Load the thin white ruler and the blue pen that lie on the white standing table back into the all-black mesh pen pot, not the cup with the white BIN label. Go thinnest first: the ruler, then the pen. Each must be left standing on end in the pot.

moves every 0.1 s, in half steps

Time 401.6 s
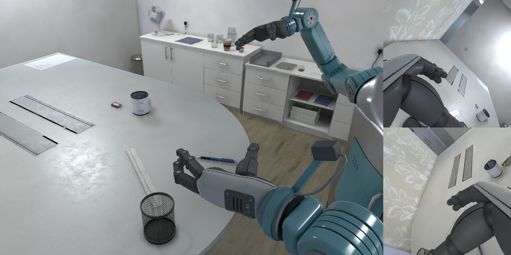C531 R549563488452514414419530550096t515488623i521606624m504606625e637608518 L509570349496512599599490505096t515512623i521394624m504394625e561631300

hold
R500506500e494510499 L500506500e503504490
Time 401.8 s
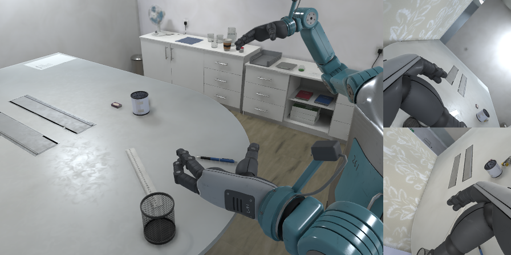C531 R549563488452514414419530550096t515488623i521606624m504606625e637608518 L509570349496512599599490505096t515512623i521394624m504394625e561631300

R497518501e480532499 L497520501e507514474
R497534501e470552498 L497536501e508528466
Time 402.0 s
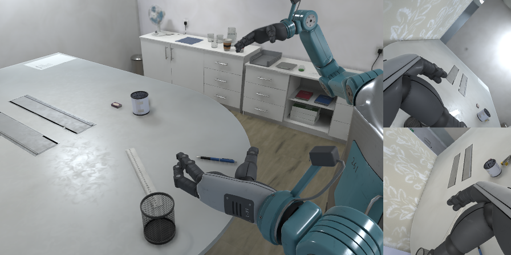C531 R549566488452514414419530550096t515488623i521606624m504606625e635611518 L509574349496513599599490505096t515512623i521394624m504394625e562633297

R496548500e467566494 L497548501e510538463
R498556499e470572493 L498556499e514544464
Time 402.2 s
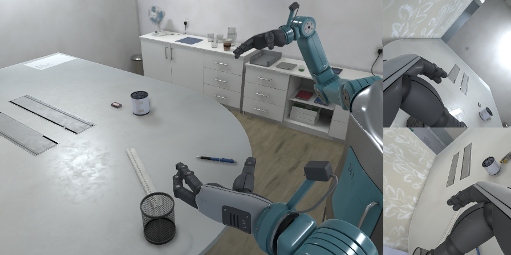C531 R548572488452514414419530550096t515488623i521606624m504606625e632618518 L509579349496513599599490505096t515512623i521394624m504394625e563637294

R500552500e471566494 L499552497e509542469
R500546500e473560495 L500548500e505540473
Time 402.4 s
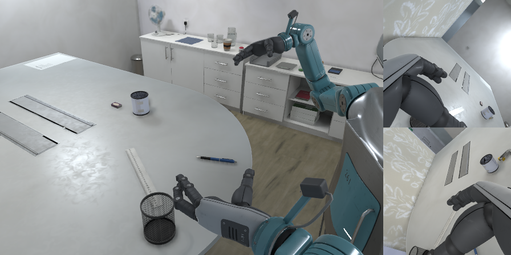C531 R549577488452514414419530550096t515488623i521606624m504606625e629626517 L509585349496513599599490505096t515512623i521394624m504394625e565642290

R500544500e474556498 L500544500e503536472
R502542501e474554498 L500542500e504532471
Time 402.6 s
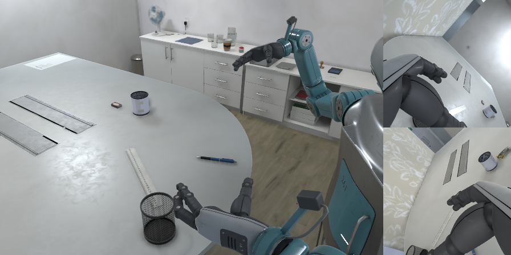C531 R549582488452514414419530550096t515488623i521606624m504606625e626632517 L509590349496513599599490505096t515512623i521394624m504394625e565646287

R503534499e473548500 L503532499e500526469
R503520499e474532502 L504518500e499512468
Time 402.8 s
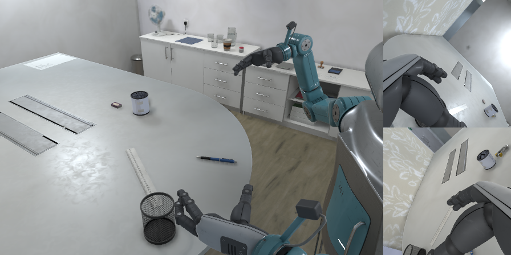C531 R549585488452514414419530550096t515488623i521606624m504606625e623637516 L509593349496512599599490505096t515512623i521394624m504394625e565649284

R503506499e483514502 L504504500e501498476
Le504494488
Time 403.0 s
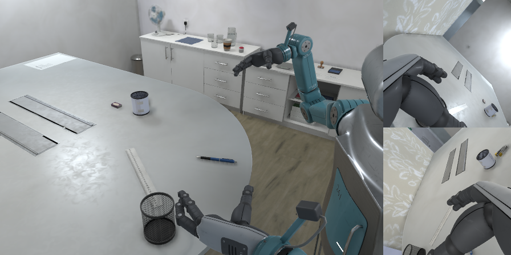C531 R549585488452514414419530550096t515488623i521606624m504606625e621639517 L509593349496512599599490505096t515512623i521394624m504394625e565649281

hold
hold
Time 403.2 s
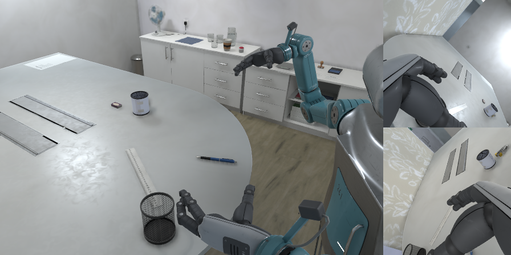C531 R549585488452514414419530550096t515488623i521606624m504606625e621639517 L510593349496512599599490505096t515512623i521394624m504394625e566649280

hold
Rm500499500
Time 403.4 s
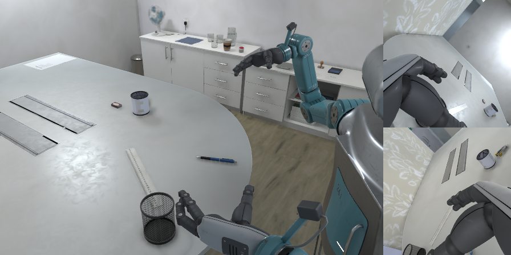C531 R549586488452514414419530550096t515488623i521606624m504606625e621639517 L509593349496512599599490505096t515512623i521394624m504394625e566649280

Ri498500500m500488501
Ri496500500m500457488
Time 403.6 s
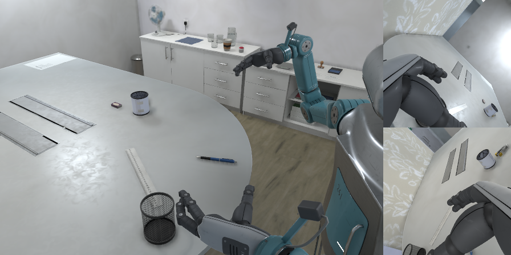C531 R549586488452514414419530550096t515488623i520606624m504598626e621639517 L509593349496512599599490505096t515512623i521394624m504394625e566649280

Ri495500500m501442464
Rm502456455
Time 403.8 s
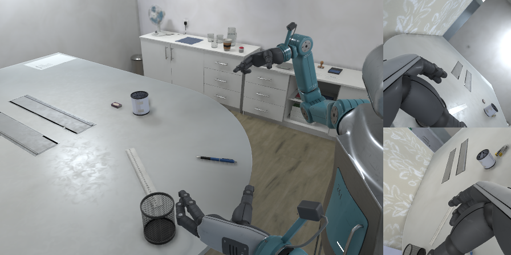C531 R549586488452514414419530550076t515488623i517605624m505553603e621639517 L509593349496512599599490505096t515512623i521394624m504394625e566649281

Ri498500500m502480465
Rm501495485
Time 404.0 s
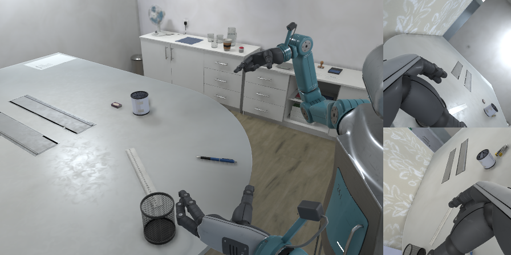C531 R549586488452514414419530550072t515488623i516604624m506544580e621639517 L509593349496512599599490505096t515512623i521394624m504394625e566649281

Rm500498493
Rm500500495
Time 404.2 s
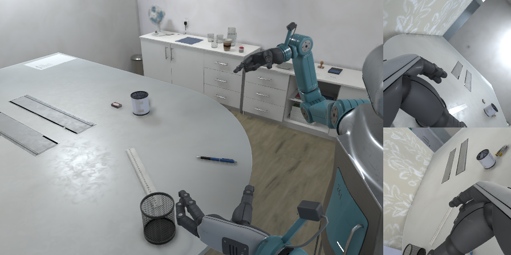C531 R549586488452514414419530550072t515488623i516605624m506543577e621639517 L509593349496512599599490505096t515512623i521394624m504394625e566649281

R490504497t500505501i499495501
R470510489502498501500t500510501i500489501
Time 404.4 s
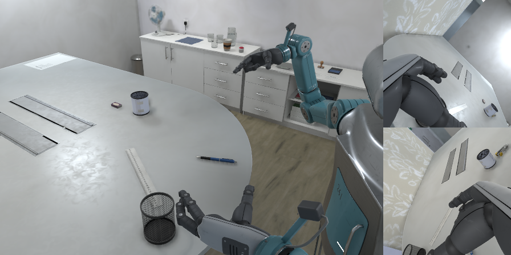C531 R548586488452514413419530550067t515491624i515602625m506544574e621639517 L509593349496512599599490505096t515512623i521394624m504394625e566649281

R447522481501492503500t500512501i500488501
R427538480502486505500t500511499i500488495
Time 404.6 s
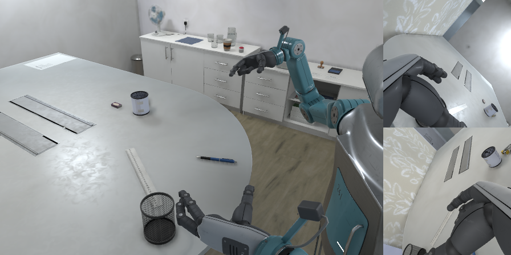C531 R541589485455514412416529547055t515499624i515593625m506544574e621639517 L509593349496512599599490505096t515512623i521394624m504394625e566649281

R417552482505480507500t500511494i500487488
R413558482510474507500t500512486i501487483
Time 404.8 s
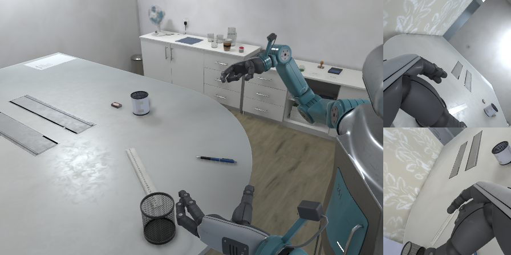C531 R532595483463515408412526540042t516507621i515583617m506544574e619639517 L509593349496512599599490505096t515512623i521394624m504394625e566649281

R413558482515470506500t501512487i500495494
R418552480521470504500t500504498i500498500m500500499
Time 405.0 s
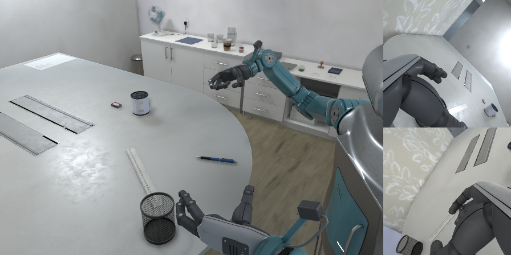C531 R523601481474521406407522531033t516514612i516580612m506544574e616635518 L509593349496512599599490505096t515512623i521394624m504394625e566649280

R429542481525474504500t500501496i500499497m500499500
R442534486526478502500t499500497i500500499e458442512
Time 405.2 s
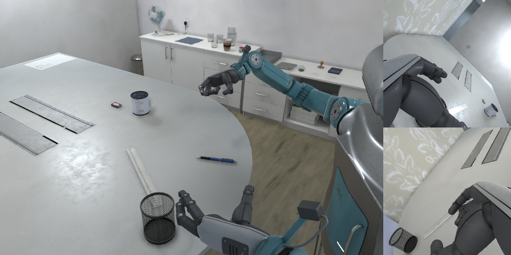C531 R517606479483529406405518523032t516514612i516578611m506543574e612628521 L509593349496512599599490505096t515512623i521394624m504394625e566649280

R449528490524482501500t500504495i500498499m500500499e438476497
R445526485527482500500t500502496i500500497m500501500e412512479
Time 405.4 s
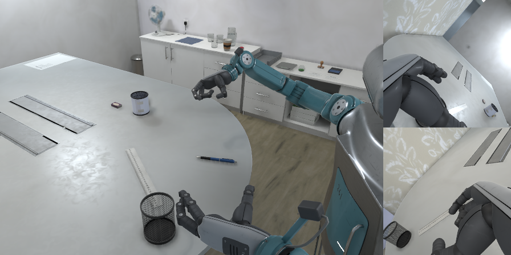C531 R512609478489538408403516518030t516516609i516578611m506543573e606625520 L510593349496512599599490505096t515512623i521394624m504394625e566649281

R436528476530480502500t500500501i500499498
R432528470532478503500t500499498i500501498m500500501
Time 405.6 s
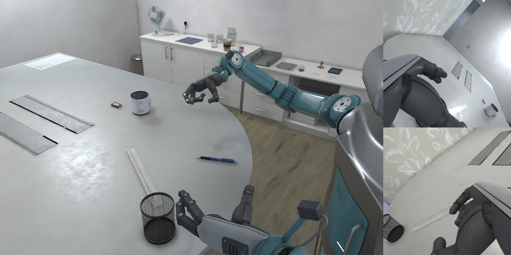C531 R505613475496548412402514512030t516516609i516578609m506544574e594627517 L509593349496512599599490505096t515512623i521394624m504394625e566649281

R435528469531478505500i500501499
R436524467530478507500t500500498 L500500500
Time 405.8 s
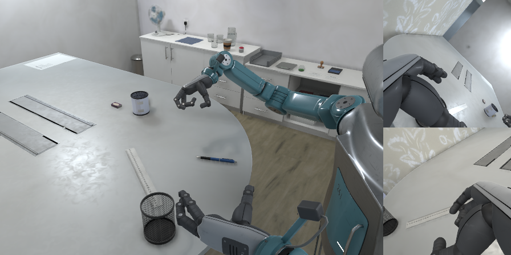C531 R498616472503557418401511505031t516516607i516578608m506544574e584627513 L509593349496512599599490505096t515512623i521394624m504394625e566649281

R435522464530478507500i500500499
R434522462532480508500
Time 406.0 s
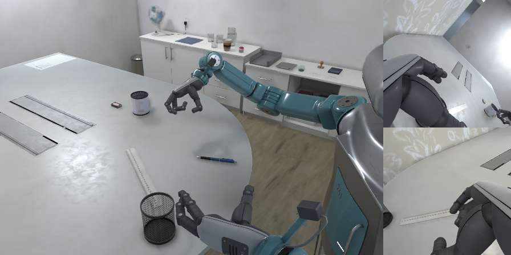C531 R491618468508566426400509497030t516516607i516578607m506544574e575625508 L509593349496512599599490505096t515512623i521394624m504394625e566649281

R437522461531480509500
R437520461530480511500
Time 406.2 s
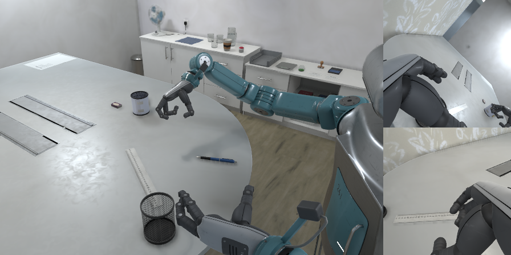C531 R485621465511575435401506490030t516516607i516578607m506544574e567622502 L509593349496512599599490505096t515512623i521394624m504394625e566649281

R438518459530480511500
R442518456532480512500
